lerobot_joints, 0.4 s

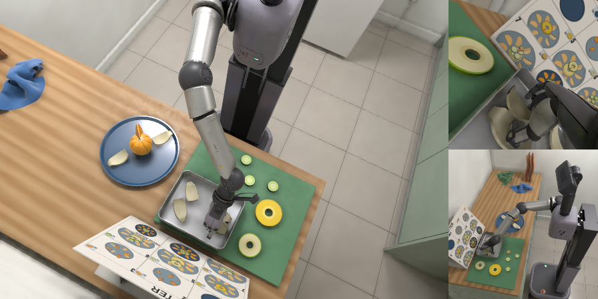R joints 91 -12 47 55 -107 -47 89, 591 132 21, 0 0 -100, 100 -3 0, 31, tips 13 9 91, 13 70 91, 5 36 62, -8 34 55. Torso joints 828. Base. Camera 800 160 1016, -42 -11 -90, -44 89 10
{"j1.pos": 91.0, "j2.pos": -12.4, "j3.pos": 47.3, "j4.pos": 55.1, "j5.pos": -107.2, "j6.pos": -46.5, "j7.pos": 89.5, "grip.pos": 39, "thumb_x.pos": 12.6, "thumb_y.pos": 9.1, "thumb_z.pos": 90.8, "index_x.pos": 12.7, "index_y.pos": 69.6, "index_z.pos": 91.5, "middle_x.pos": 5.3, "middle_y.pos": 36.2, "middle_z.pos": 61.8, "ring_x.pos": -8.1, "ring_y.pos": 34.0, "ring_z.pos": 55.2, "t1.pos": 828.2, "forward.pos": 0.0, "left.pos": 0.0, "turn_left.pos": 0.0}

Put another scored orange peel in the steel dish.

{"j1.pos": 100.6, "j2.pos": -6.9, "j3.pos": 49.3, "j4.pos": 66.3, "j5.pos": -104.6, "j6.pos": -47.4, "j7.pos": 88.3, "grip.pos": 38, "thumb_x.pos": 12.8, "thumb_y.pos": 8.9, "thumb_z.pos": 90.7, "index_x.pos": 12.7, "index_y.pos": 69.8, "index_z.pos": 91.1, "middle_x.pos": 5.3, "middle_y.pos": 36.2, "middle_z.pos": 62.0, "ring_x.pos": -8.1, "ring_y.pos": 34.0, "ring_z.pos": 55.3, "t1.pos": 828.2, "forward.pos": 0.1, "left.pos": 0.0, "turn_left.pos": 0.0}
